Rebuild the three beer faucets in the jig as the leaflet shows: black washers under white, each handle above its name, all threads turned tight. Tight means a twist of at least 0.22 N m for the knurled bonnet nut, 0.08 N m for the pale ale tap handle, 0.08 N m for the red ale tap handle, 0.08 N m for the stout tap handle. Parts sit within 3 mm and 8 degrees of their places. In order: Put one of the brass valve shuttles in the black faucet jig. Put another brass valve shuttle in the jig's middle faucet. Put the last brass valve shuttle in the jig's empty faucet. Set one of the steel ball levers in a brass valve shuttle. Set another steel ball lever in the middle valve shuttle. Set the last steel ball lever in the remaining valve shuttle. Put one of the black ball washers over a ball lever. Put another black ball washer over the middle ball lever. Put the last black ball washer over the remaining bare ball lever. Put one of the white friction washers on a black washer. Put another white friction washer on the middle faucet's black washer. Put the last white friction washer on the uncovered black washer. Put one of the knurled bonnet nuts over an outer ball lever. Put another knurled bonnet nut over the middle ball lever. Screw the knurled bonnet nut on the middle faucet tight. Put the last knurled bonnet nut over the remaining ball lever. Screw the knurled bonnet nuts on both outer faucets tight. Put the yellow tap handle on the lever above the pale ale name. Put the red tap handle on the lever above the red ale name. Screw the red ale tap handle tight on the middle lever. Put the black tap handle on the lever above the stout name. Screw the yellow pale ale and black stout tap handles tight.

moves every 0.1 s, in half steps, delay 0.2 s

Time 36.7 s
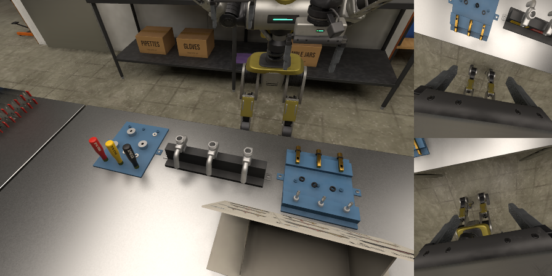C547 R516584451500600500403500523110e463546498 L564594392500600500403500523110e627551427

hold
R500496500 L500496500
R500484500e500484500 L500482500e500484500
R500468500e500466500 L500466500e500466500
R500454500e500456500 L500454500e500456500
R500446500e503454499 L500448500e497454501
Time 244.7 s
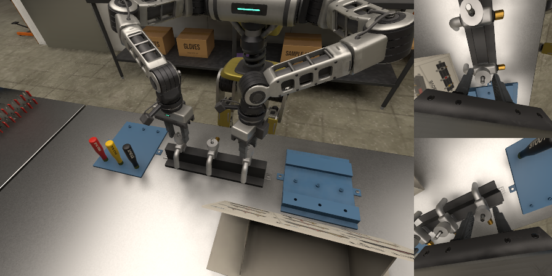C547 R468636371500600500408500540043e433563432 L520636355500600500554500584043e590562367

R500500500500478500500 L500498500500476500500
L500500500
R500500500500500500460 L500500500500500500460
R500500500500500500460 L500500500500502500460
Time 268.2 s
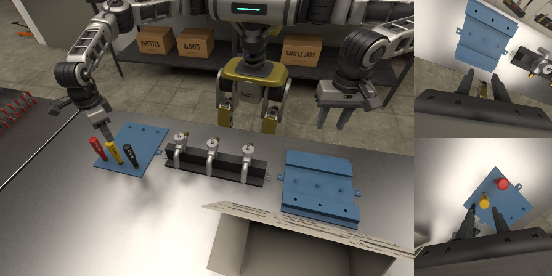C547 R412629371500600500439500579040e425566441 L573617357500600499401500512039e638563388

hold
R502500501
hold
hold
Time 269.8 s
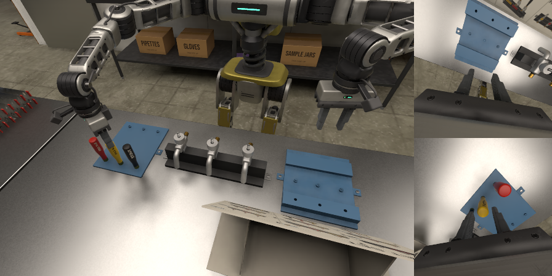C547 R410636371500600500439500579040e425569440 L573617357500600500401500512039e638563388

R500522500
R500510500
R500504500
hold
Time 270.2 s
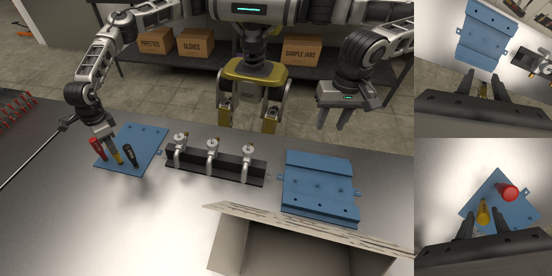C547 R410643371500600500439500579040e426573440 L573617357500600500401500512039e638563388

R500500500500500500460
hold
hold
hold
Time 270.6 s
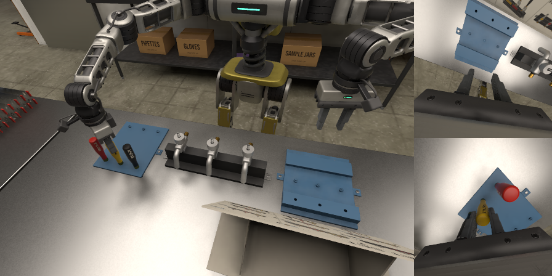C547 R410643371500600500439500579026e426573439 L573617357500600500401500512039e638563388

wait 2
R500484500
R500466500
R500450500e496468505 Le500500500
R504438501
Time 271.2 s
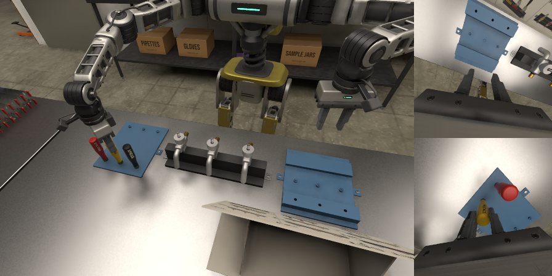C547 R410641371500600500439500579026e426572440 L573617357500600500401500512039e638563388

R513418498
R522404496
R537402495 L500500500
R552410493
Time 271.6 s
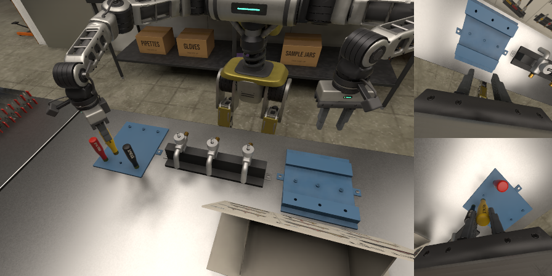C547 R412626370500600500439500579026e425565441 L573617357500600500401500512039e638563388

R568420490
R581432487
R591448488
R598460486
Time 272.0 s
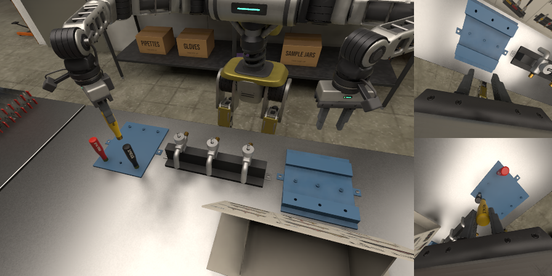C547 R424607369499600500439500579026e426555441 L573617357500600500401500512039e638563388

R601470485e530474478
R603480486e533478475
R605488486e536484471
R605494484
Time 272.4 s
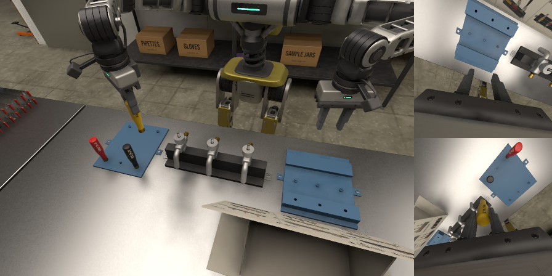C547 R446599366499600500439500579026e432549437 L573617357500600500401500512039e638563388

R607498485
R607502485
R607504485
R605504484
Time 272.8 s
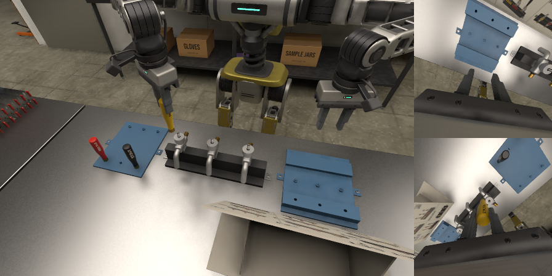C547 R469598363499600500439499579026e441547430 L573617357500600500401500512039e638563388

R605504484
R605504484
R607504485
R605506486
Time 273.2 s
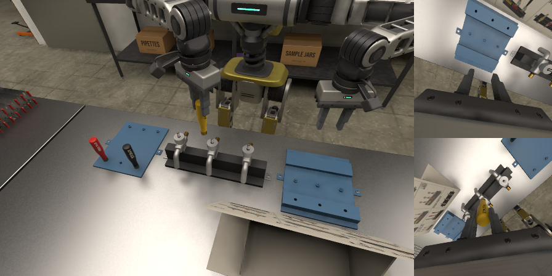C547 R492599359500600500439499579026e454547422 L573617357500600499401500512039e638563388

R598514486e580506479
R588522487
R559528491
R531530495
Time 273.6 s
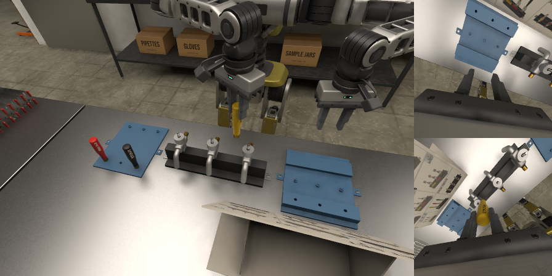C547 R512600357500600501439499579026e471548416 L573617357500600499401500512039e638563388

R509520497
hold
hold
hold
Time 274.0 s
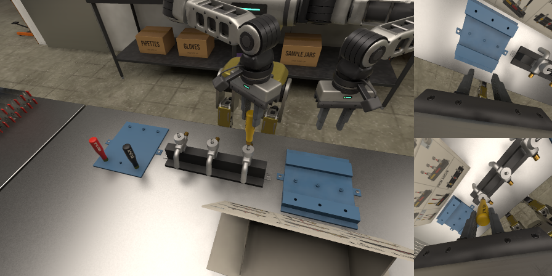C547 R521606355500600500439500579026e479552414 L573617357500600500401500512039e638563388

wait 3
R500508500
R500516500
R500518500
R500516500
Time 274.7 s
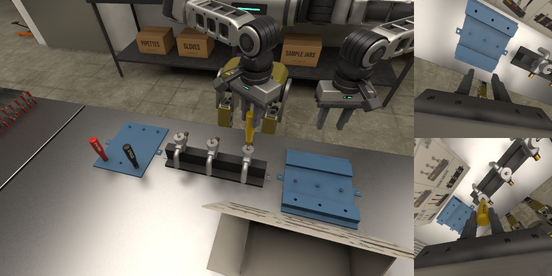C547 R521607355500600500439500579026e478552414 L573617357500600500401500512039e638563388

R500510500
hold
hold
R499502502500500500512
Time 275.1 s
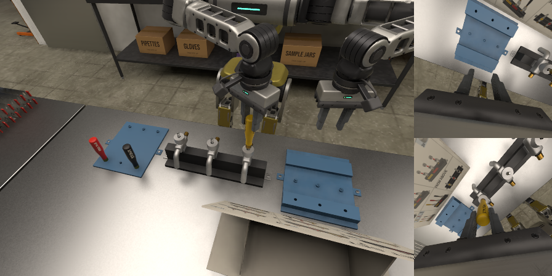C547 R520610355500600500439500579026e478553413 L573617357500600500401500512039e638563388

hold
hold
hold
R500490500
R500474500
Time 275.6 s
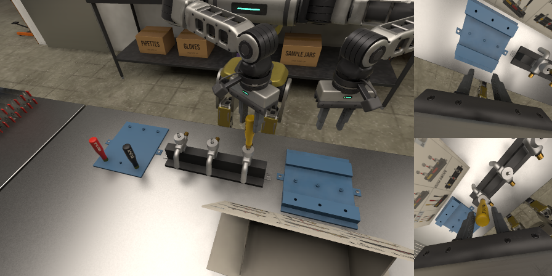C547 R520610355500600500439500579038e478553413 L573617357500600500401500512039e638563388

R498450499
R491428501
R471422506
R443434510
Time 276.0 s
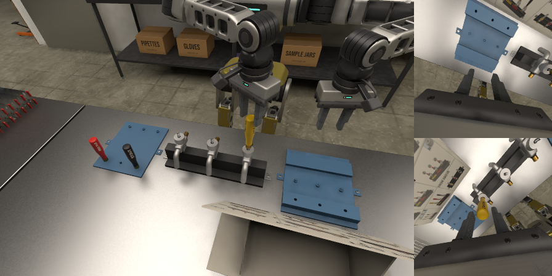C547 R520602355500600500439500579038e478551414 L573617357500600500401500512039e638563388

R419458513500500500503
R405482515
R401502516
R401514516
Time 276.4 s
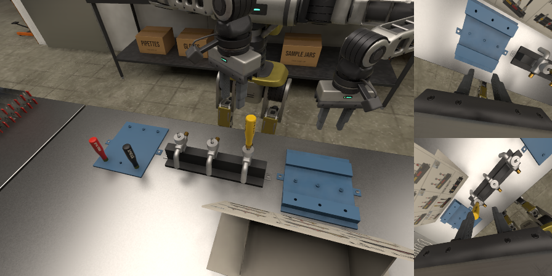C547 R506590357500600500439500579041e470544417 L573617357500600500401500512039e638563388

R401524516e428506530
R403528516e431508533
R405532517e436514532
R405536517e440518532
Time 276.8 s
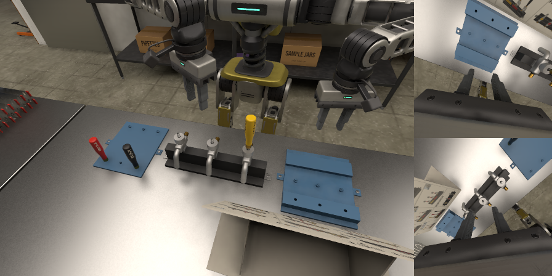C547 R485594361500600500439500579041e453544424 L573617357500600500401500512039e638563388

R405538515
R405536515
R405536515
R407538515
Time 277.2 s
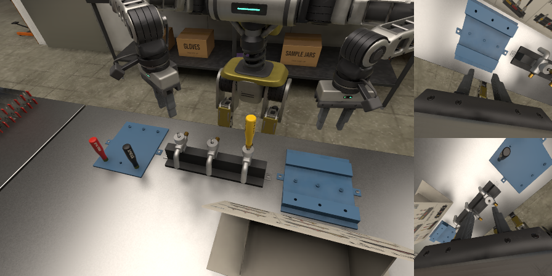C547 R464601364500600500439500579041e439548431 L573617357500600500401500512039e638563388

R405538515
R405538515
R405538515
R405538517
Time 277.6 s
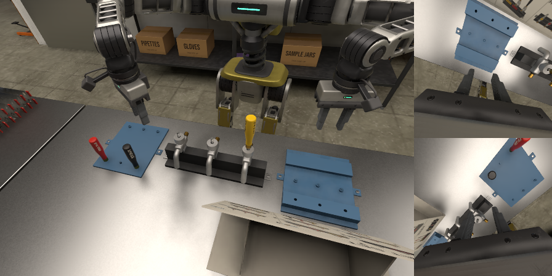C547 R443610368500600500439500579041e430553438 L573617357500600500401500512039e638563388

R405536515
R407538515
R407538515
R405536515
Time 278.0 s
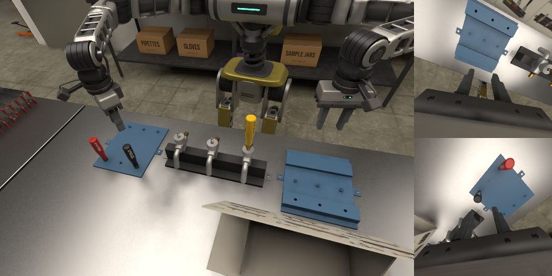C547 R425617371500600500439500579041e424559443 L573617357500600500401500512039e638563388

R408538513
R416538514
R434536511
R458532506
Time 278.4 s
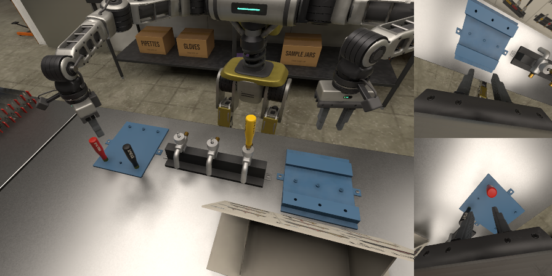C547 R403626374500600500439500579041e423565444 L573617357500600499401500512039e638563388

R480522502
hold
hold
R501500498
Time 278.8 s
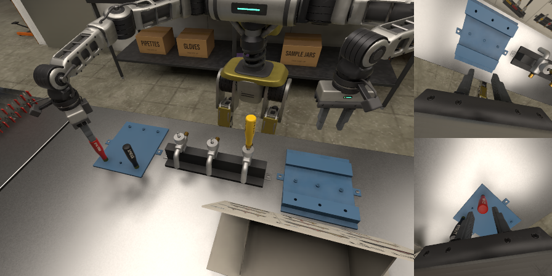C547 R395632376500600500439500579041e425569441 L573617357500600500401500512039e638563388

hold
hold
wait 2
R500514500
R500530500
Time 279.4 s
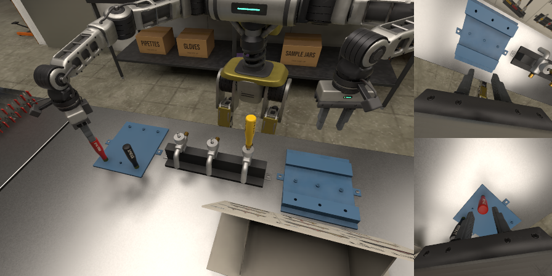C547 R395632376500600500439500579041e425570441 L573617357500600500401500512039e638563388

R501542498
R501544498
R500534500
R499522502
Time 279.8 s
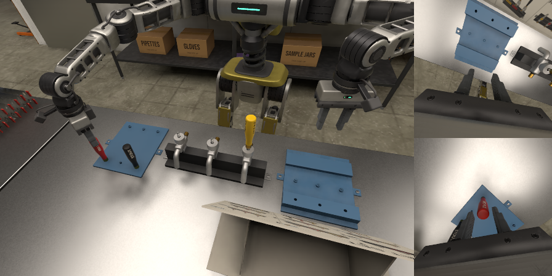C547 R395639375500600500439500579041e425572440 L573617357500600500401500512039e638563388

R500510500
R500504500
hold
R500500500500498500460
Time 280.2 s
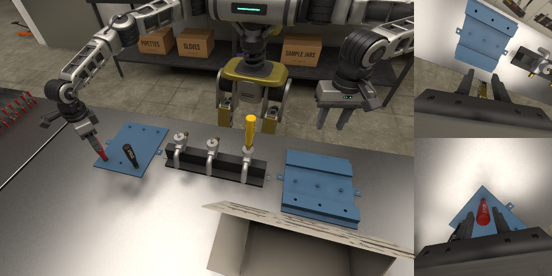C547 R395643375500600500439500579041e426575439 L573617357500600500401500512039e638563388

hold
hold
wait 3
R500484500
R500466500
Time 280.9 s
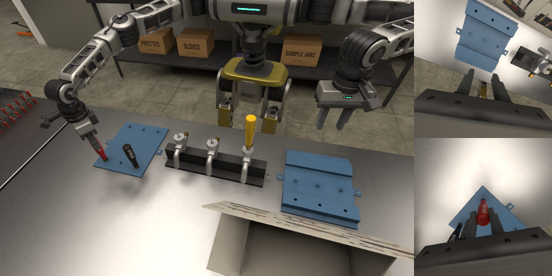C547 R395643375500600500438500578026e426575439 L573617357500600500401500512039e638563388

R502448501
R511436499e493460508 Le502500501
R528424496
R550416494
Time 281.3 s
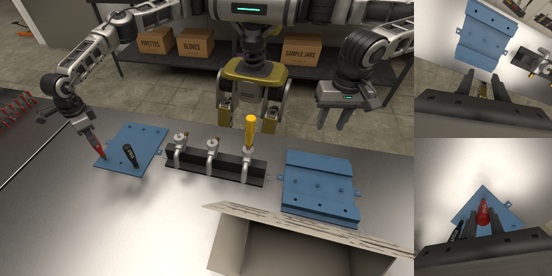C547 R395637375500600500438500578026e425572441 L573617357500600500401500512039e638563388

R571422493
R585434490
R593448489
R600456487
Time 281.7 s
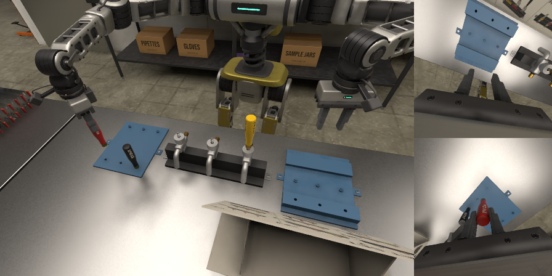C547 R405620374499600500438500578026e423561444 L573617357500600500401500512039e638563388

R605466486
R607472487e519476481
R607478487e524476476
R607482487e527480473
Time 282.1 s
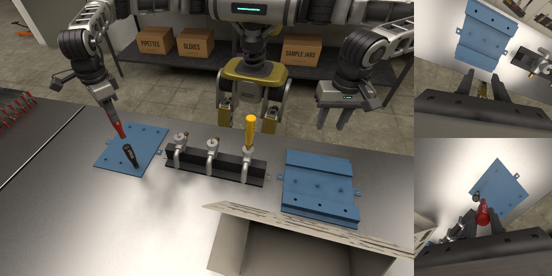C547 R426610372499600500438500578026e424556444 L573617357500600500401500512039e638563388

R607484485e530486470
R607484485e536484465
R609486487
R609484487
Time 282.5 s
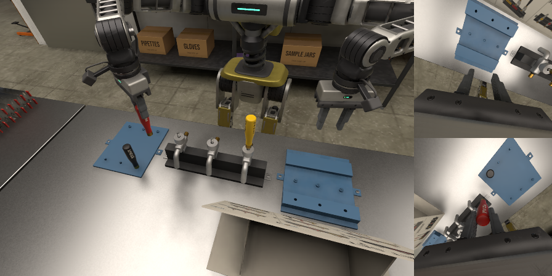C547 R450606369499600500438500579026e430551438 L573617357500600499401500512039e638563388

R607486487
R607488487
R605496486
R594504487
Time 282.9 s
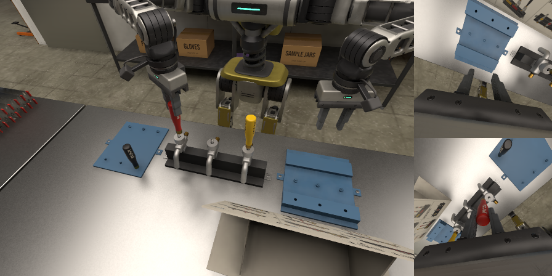C547 R473602366500600500438500578026e440548430 L573617357500600500401500512039e638563388

R563518492
R533526495
R511518499
R504506501
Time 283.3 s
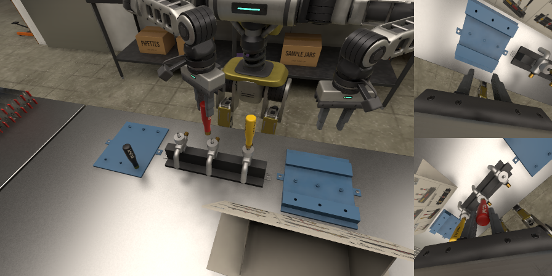C547 R493604363499600500438500578026e451548423 L573617357500600500401500512039e638563388

R500500500
hold
hold
hold
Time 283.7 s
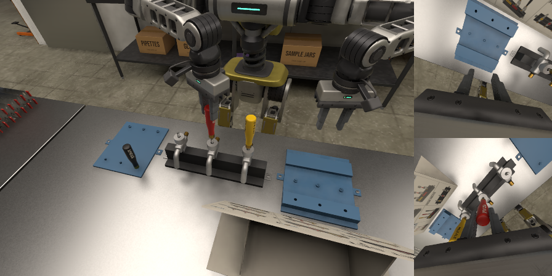C547 R494606363500600500438500578026e452549422 L573617357500600500401500512039e638563388

hold
R500508500
R500516500
R500520500e500502500
R500516500
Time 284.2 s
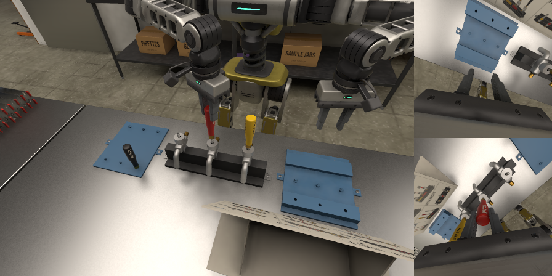C547 R494607363500600500438500578026e452550422 L573617357500600500401500512039e638563388

R500508500
hold
hold
R500502500502546501500
R500502500502590501500
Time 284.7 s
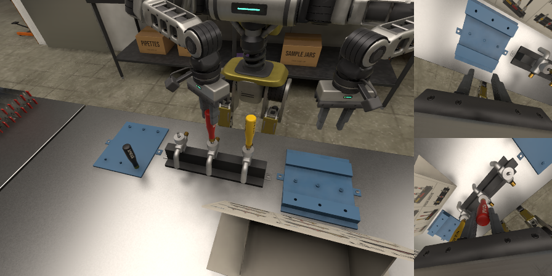C547 R494610363500600500438500578026e452550422 L573617357500600500401500512039e638563388

R500502500500606500500
R500502500501606498500
R500502500501606498500e505484504
R500502500500606500500
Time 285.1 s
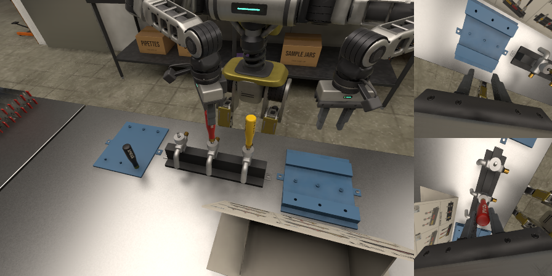C547 R494610363500600500486500599026e453549422 L573617357500600499401500512039e638563388

R500502500500606500500
R498502499500606500500
R500502500500608500500
R500502500500608500500
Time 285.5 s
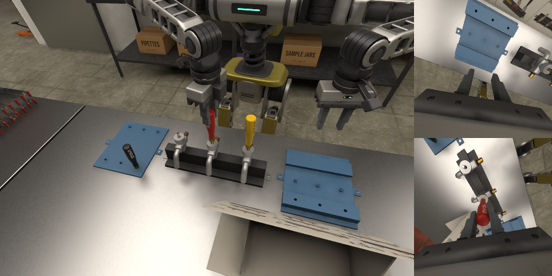C547 R494610363500600500561500579026e454546422 L573617357500600500401500512039e638563388

R498502499500606500500e510480503
R498502499500606500500
R498502499500606500500
R498502499500606500500
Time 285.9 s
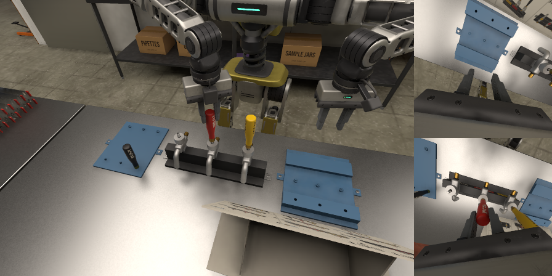C547 R494610363500600500599500511026e456542423 L573617357500600499401500512039e638563388

R498500499500608500500
R500500500500608500500
R498500499500606500500e520476504
R498500499500606500500
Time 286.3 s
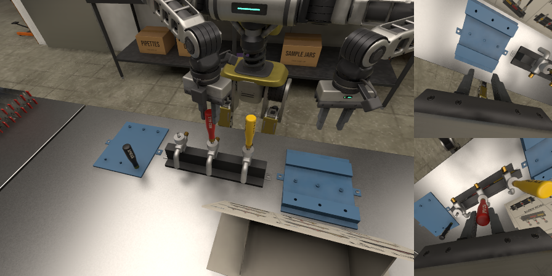C547 R494610363500600500583500445026e458539423 L573617357500600499401500512039e638563388

R498500499499606502500
R498500499499606502500
R498500499500608500500
R498500499500600500500
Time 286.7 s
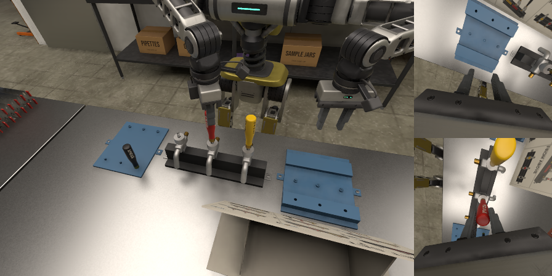C547 R494610363500600500518500402026e462534424 L573617357500600500401500512039e638563388

R498500499499562502500
R498500499499522502500
hold
hold
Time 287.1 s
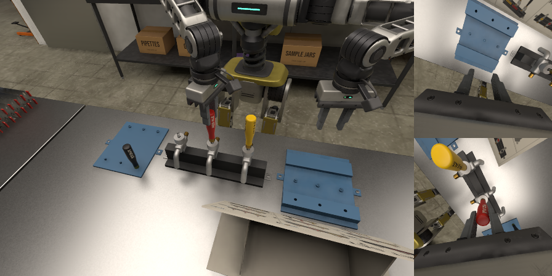C547 R494610363500600500445500417026e466531425 L573617357500600500401500512039e638563388

R498500499499500502512
hold
R500500500500498500500
R502500501
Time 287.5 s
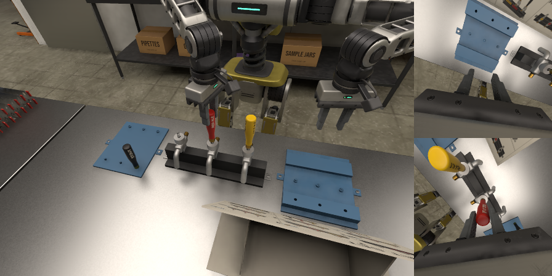C547 R494610363500600500443500418038e466531425 L573617357500600500401500512039e638563388

R502500501500492500500
R502500501500456500500
R500500500500418500500
R498500499500400500500
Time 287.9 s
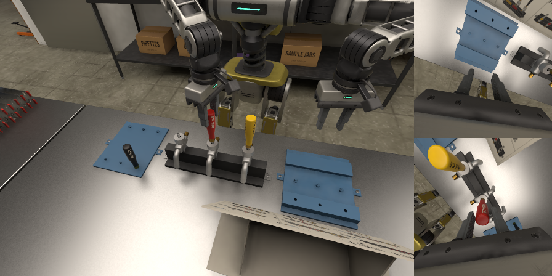C547 R494610363500600500445500416038e466531425 L573617357500600500401500512039e638563388

R500500500500396500500
R500500500500394500500
R500502500500394500500
R500500500500396500500
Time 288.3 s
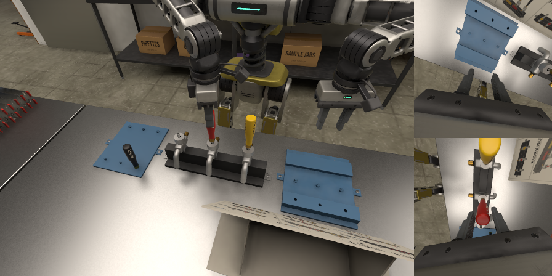C547 R494610363500600500511500401038e461535424 L573617357500600500401500512039e638563388

R500500500500396500500e492512498
R500500500500396500500
R500500500500396500500 L500500500
R500500500500396500500
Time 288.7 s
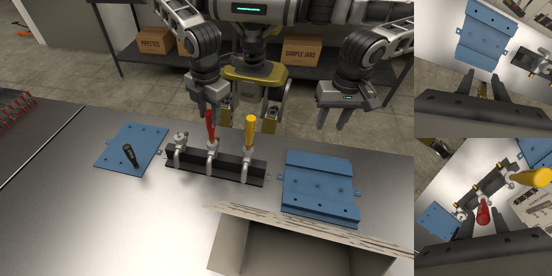C547 R494610363500600500578500438038e458539424 L573617357500600500401500512039e638563388

R500502500498394499500
R500500500498394499500
R500500500500396500500
R500500500500396500500
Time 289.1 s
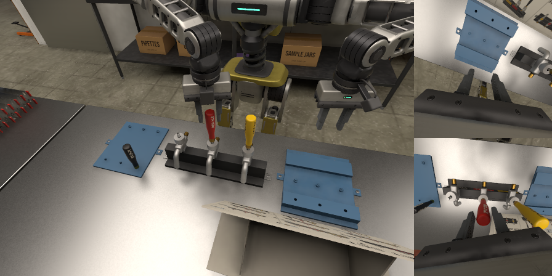C547 R494610363500600500599500512038e455543423 L573617357500600500401500512039e638563388

R500502500500396500500
R500500500500396500500e497510497
R500500500500394500500
R500500500500394500500
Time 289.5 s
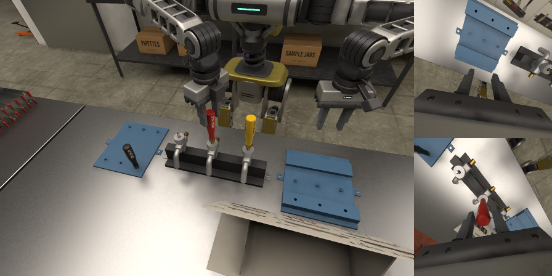C547 R494610363500600500562500578038e453547422 L573617357500600500401500512039e638563388

R500502500500396500500
R500500500500396500500
R500500500500396500500
R500500500500396500500
